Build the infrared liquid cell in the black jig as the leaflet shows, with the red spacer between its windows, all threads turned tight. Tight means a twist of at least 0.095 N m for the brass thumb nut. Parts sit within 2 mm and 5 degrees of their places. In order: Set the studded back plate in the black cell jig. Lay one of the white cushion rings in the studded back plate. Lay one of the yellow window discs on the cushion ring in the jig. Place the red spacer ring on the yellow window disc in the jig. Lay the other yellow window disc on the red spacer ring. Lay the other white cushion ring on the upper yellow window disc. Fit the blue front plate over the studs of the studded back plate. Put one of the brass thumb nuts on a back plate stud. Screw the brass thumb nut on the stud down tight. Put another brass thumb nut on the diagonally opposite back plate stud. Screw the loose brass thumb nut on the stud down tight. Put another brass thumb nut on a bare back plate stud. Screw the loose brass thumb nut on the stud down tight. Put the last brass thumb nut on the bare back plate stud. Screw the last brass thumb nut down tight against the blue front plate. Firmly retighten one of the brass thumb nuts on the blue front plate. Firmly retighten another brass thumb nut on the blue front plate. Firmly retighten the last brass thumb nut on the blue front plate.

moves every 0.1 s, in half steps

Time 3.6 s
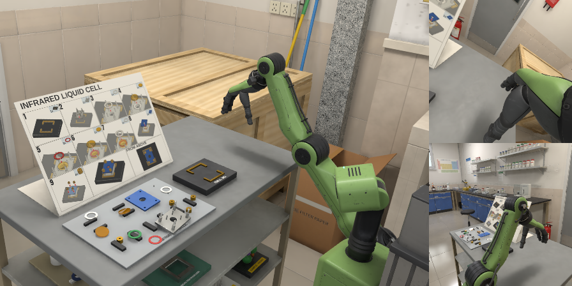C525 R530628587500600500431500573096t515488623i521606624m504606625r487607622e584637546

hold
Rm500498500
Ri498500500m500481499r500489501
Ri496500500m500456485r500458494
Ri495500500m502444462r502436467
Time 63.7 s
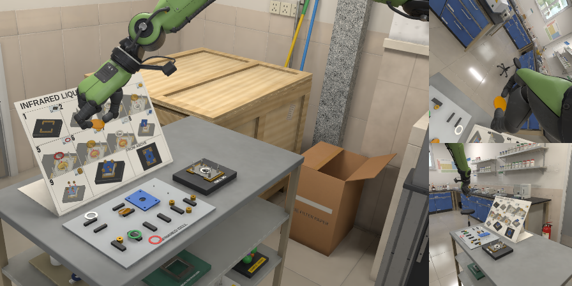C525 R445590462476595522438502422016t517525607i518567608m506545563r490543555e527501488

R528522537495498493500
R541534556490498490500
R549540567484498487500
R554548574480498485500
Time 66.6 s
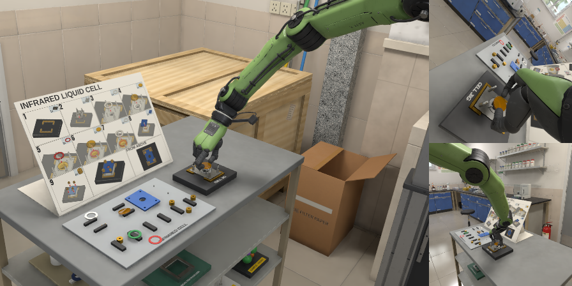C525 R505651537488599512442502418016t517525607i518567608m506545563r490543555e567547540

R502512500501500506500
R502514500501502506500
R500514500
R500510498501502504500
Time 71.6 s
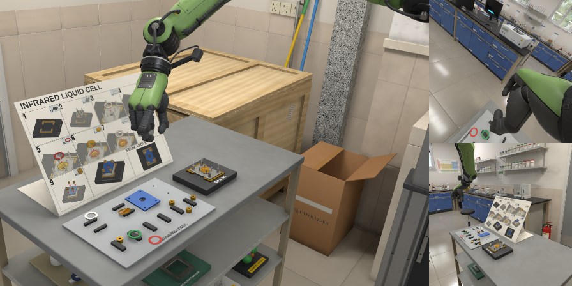C525 R477595458512599493468497405020t517522607i517571608m506543574r490540566e531506506

R500530500e498530498
R500540500e500538498
R498548500e500544500
R500556500e500546500
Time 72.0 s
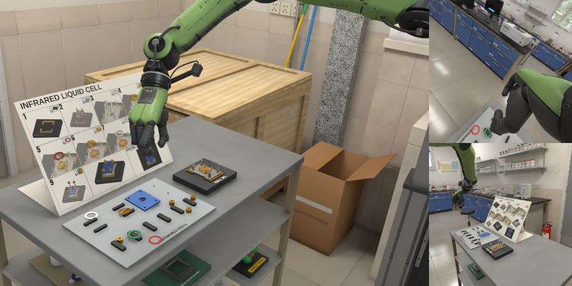C525 R477604459511599493468497405020t517522607i517571608m506543574r490540566e531514507

R500556500e500546500
R498548498500498498500e500544498
R498546498e500544498
R498546498e500544500
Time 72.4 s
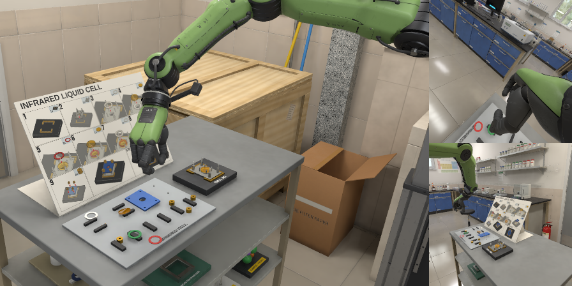C525 R478614459511599494468498405020t517522607i517571608m506543574r490540566e531524506

R498548500e500546502
R498546500e500546502
R498550500e500546502
R498550500e500546502
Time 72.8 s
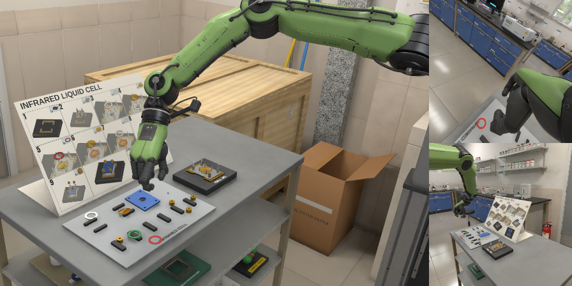C525 R478624459511599494468498405020t517522607i517571608m506543574r490540566e531534506

R498548498e500546500
R498548498e500546500
R498548498e500546500
R498548500e500546502
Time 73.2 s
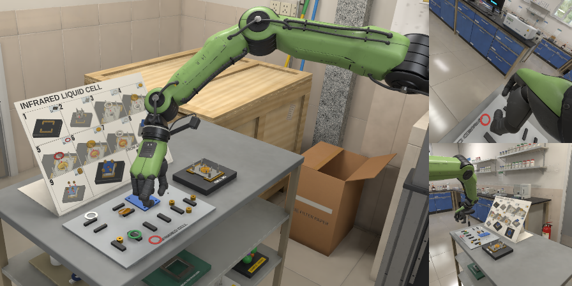C525 R478634459511599494468498405020t517522607i517571608m506543574r490540566e531544506

R496548499e500546502
R496546499e500546500
R498546498e500546500
R498542498e500544500
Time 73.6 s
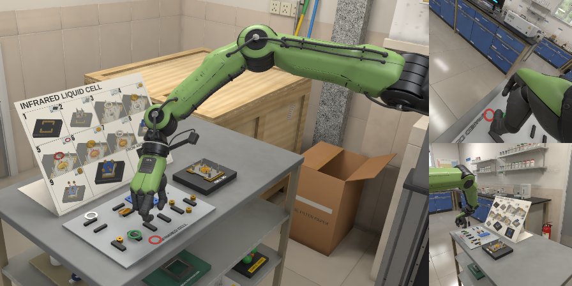C525 R477644459511599494468498405020t517522607i517571608m506543574r490540566e531554506

R498534498e500542498
R498524500e500530500
R500512500
hold
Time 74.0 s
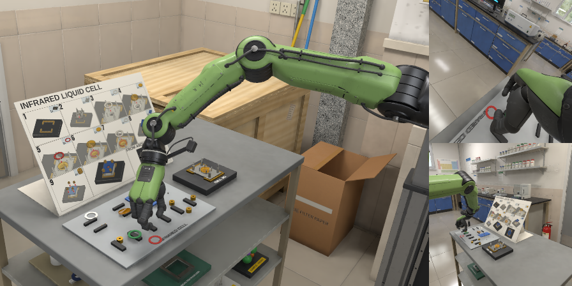C525 R477648458512599493468497405020t517522607i517571608m506543574r490540566e531560506

hold
hold
hold
R500520500503502507500t499498500i500502500
R502536498506504515500
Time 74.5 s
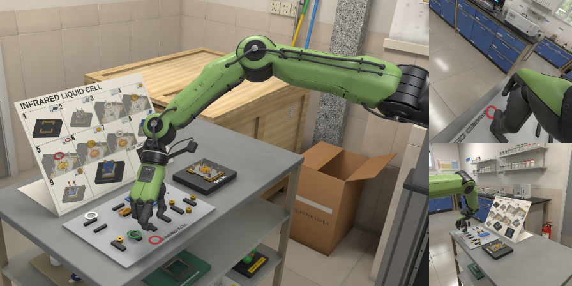C525 R477650458510599494468498405020t517522607i517572608m506543574r490540566e531560506

R502542498507504517500
R502536498508504515500
R502532498508506515500
R502528498508506513500
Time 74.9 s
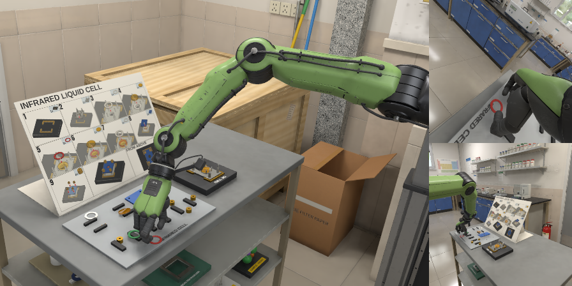C525 R477658458498600499465499406023t516521607i517573608m506543574r490540566e532561507

R502522498508504512500
R500516498507504509500
R500508500503502507500
hold
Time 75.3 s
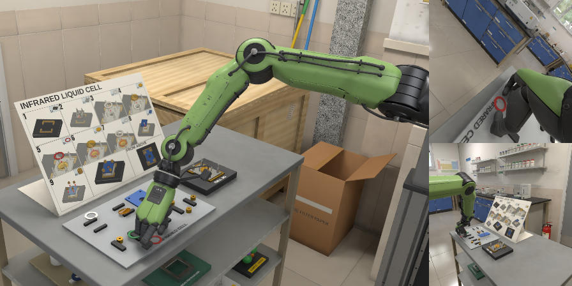C525 R477661458491600504462500408022t516521607i517573607m506543574r490540566e531561507

hold
hold
Rt501505500i501493501
Ri501491501
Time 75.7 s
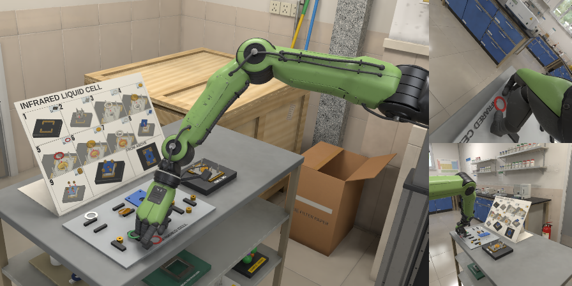C525 R477661458491600504462500407019t517523607i517570607m506543574r490540566e531562507

Ri500496501
Rt500503500i500496501
Rt500498500i500500501
Rt500500499i500497499m500500499r500500499
Rt500502498i501496498m500500497r500500497
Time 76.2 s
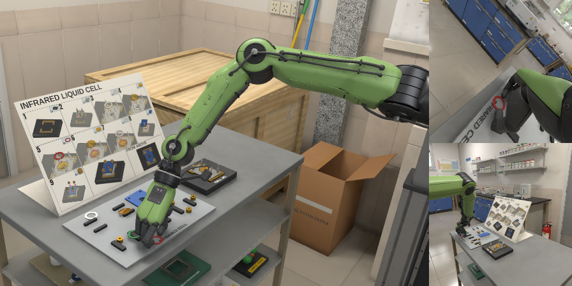C525 R477661458491600504462500407015t517524606i518565607m506543574r490540566e531562507

Rt500504499i501495499
Rm500500497r500500497
Rm500500497r500500497
Rm500500497
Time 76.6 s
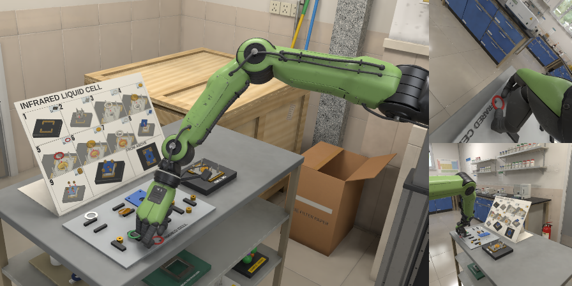C525 R477661459491599504462500407014t517525607i518566607m506543570r490540562e531562507

Rm500500497r500500497
hold
Rm500500497r500501497
hold
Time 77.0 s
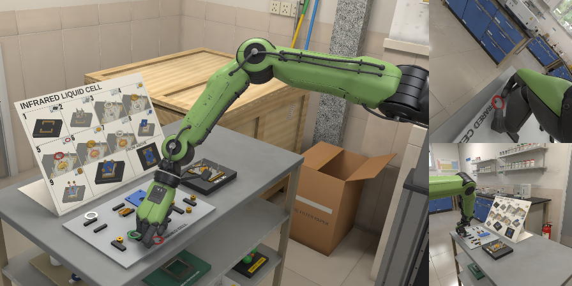C525 R477661459491600504462500407014t517525607i518566607m506543566r490541558e531562507

Rm500500497r500501498
hold
R500500500m500501498r500501499
R500486500e500484500
R500468500e500468500
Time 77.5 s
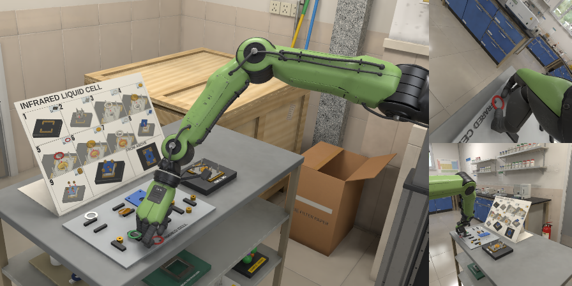C525 R477660459491600504462500407015t517526607i518566608m506544563r490542557e531560507

R502450500m500501499r500501499e500456500
R504442501e500452500
R504444501e500454500
R502448500e500454500
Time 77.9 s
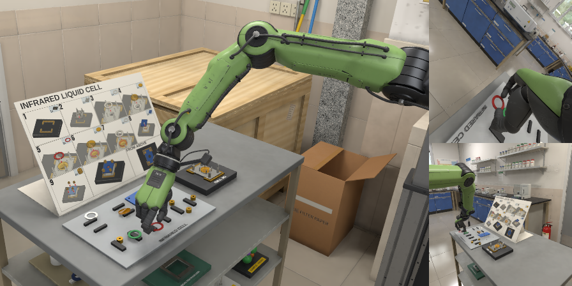C525 R477649458492600503463500407015t517526607i518566608m506545562r490543556e531550507

R504460501e500456500
R504474503e500470500
hold
R500500500
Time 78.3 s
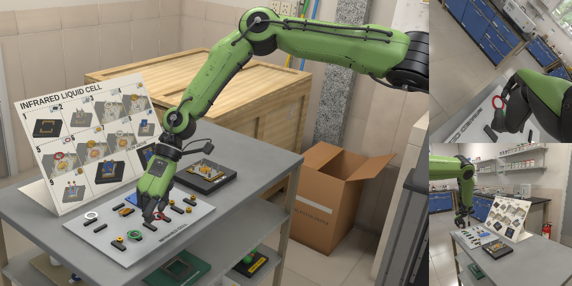C525 R477643459491600504462500407015t517526607i518566608m506545562r490543556e531544507

hold
hold
R500498498500498500500
R502498498503486507500
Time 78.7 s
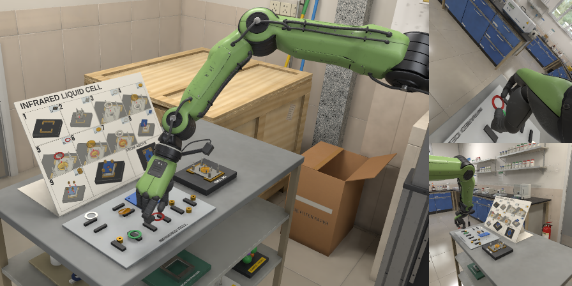C525 R477644459491600504463500407015t517526607i518566608m506545562r490543556e531544507

R505496497504474511500
R507496495504468513500
R507496497504466513500
R507496497504466513500
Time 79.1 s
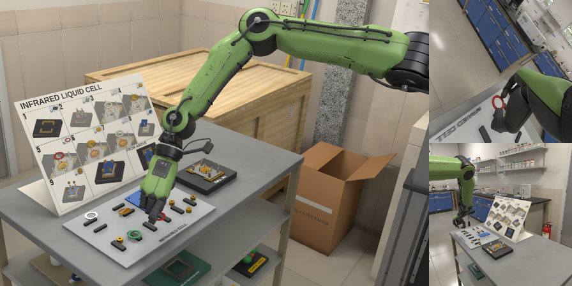C525 R478643458481598504483501401015t517526607i518566608m506545562r490543556e532544508

R507496497504466513500
R507496497502468512500
R507496497500468514500
R506496499492474513500
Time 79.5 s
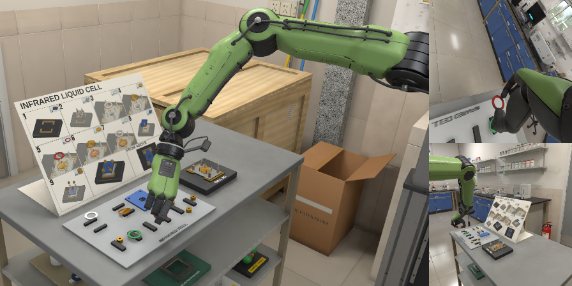C525 R479642457471596500507502400015t517526607i518566608m506545562r490543556e532545509

R506496501484480511500
R506496501482482513500
R508496499485480516500
R509496497491476517500
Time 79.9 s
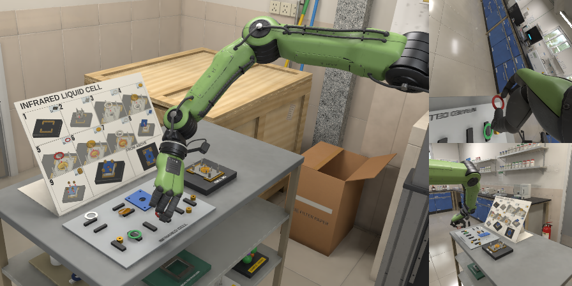C525 R479641457463591484522493403015t517526607i518566608m506545562r490543556e535551516

R509496497495472517500i501494497
R507496497497470520500
R506498499497470520500
R508496499497470520500
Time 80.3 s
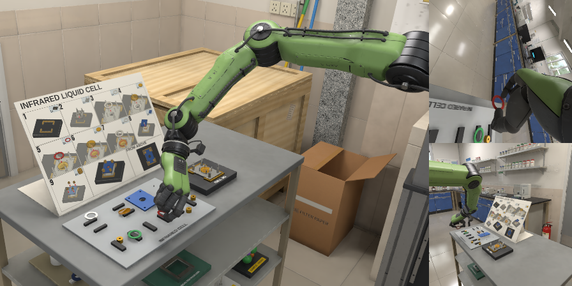C525 R481640456455585473543494410015t517526607i518566608m506545562r490543556e537553518

R508496499494470521500
R508496499494472521500
R508498501492474521500
R506496499490474523500
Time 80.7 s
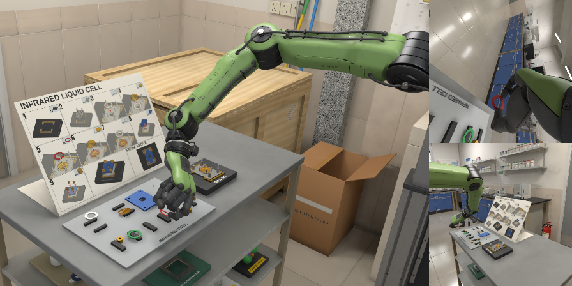C525 R482639455449576459562499421015t517526607i518566608m506545562r490543556e538555520

R506496499490476523500
R506498501496484513500
R502500500499494506500
hold
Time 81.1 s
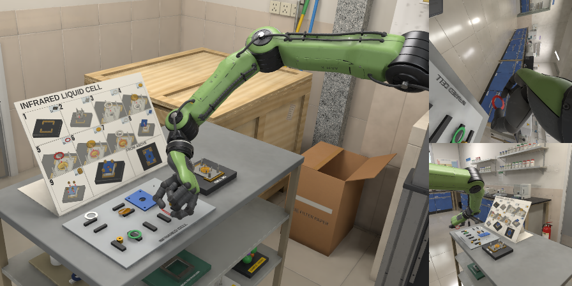C525 R483638455447568450570503429015t517526607i518566608m506545562r490543556e539557521

hold
hold
B504500499
B511500496
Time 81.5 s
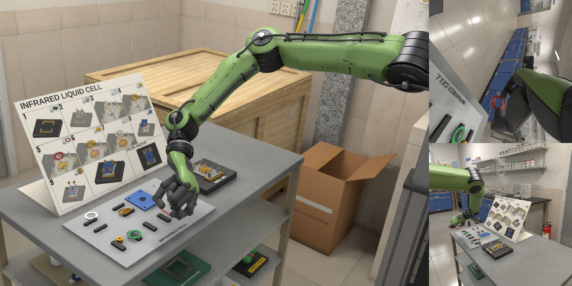C525 R483638454446568450570503429015t517526607i518566608m506545562r490543556e539557521

B520500493
B529500490
R499502496 B537500487
B544499484
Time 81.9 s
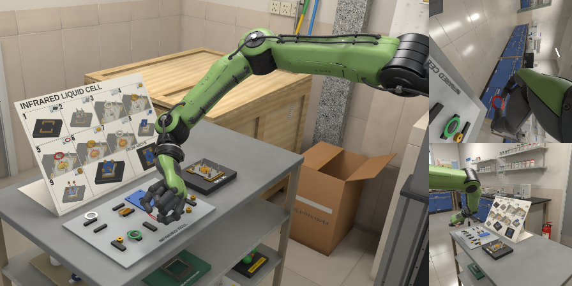C525 R475638448445568452568503427015t517526607i518566608m506545562r490543556e534557514

B550499482
B556499481
B561499480
B565499478
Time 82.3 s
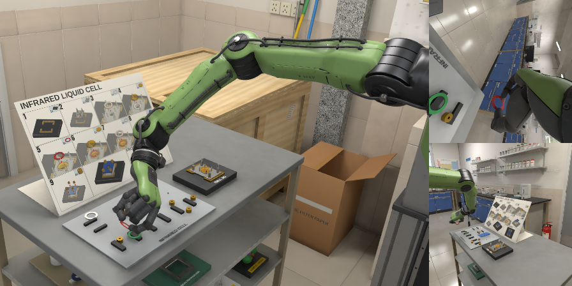C525 R460638439442568455563503423015t517526607i518566608m506545562r490543556e523557502

R498500500 B569498477
B572498475
B572498476
B572498477
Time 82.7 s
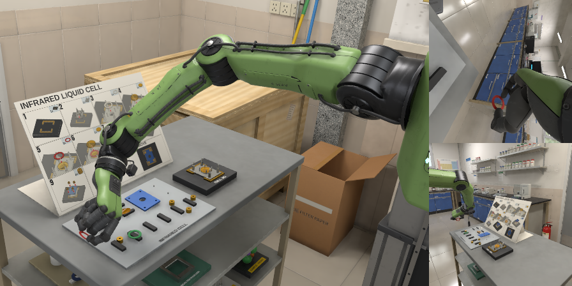C525 R441638429439568460558503418015t517526607i518566608m506545562r490543556e509557487

B572498476
B571498477
B568499478
B564499479
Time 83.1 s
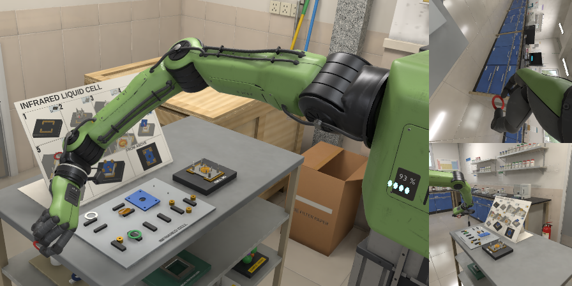C525 R422638419437568464552503415015t517526607i518566608m506545562r490543556e493557473

R502500500 B560499480
B554499481
B548499484
R502498500 B541499486
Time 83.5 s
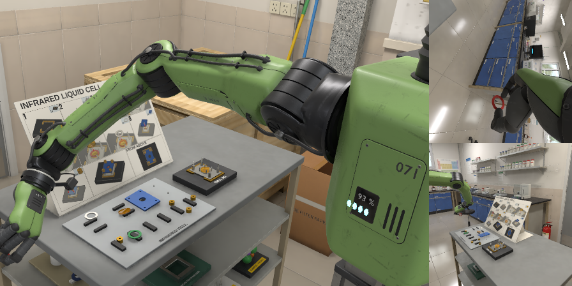C525 R407638414435568467547503412015t517526607i518566608m506545562r490543556e481557463

B534499489
B525500492
B517500496
B509500497
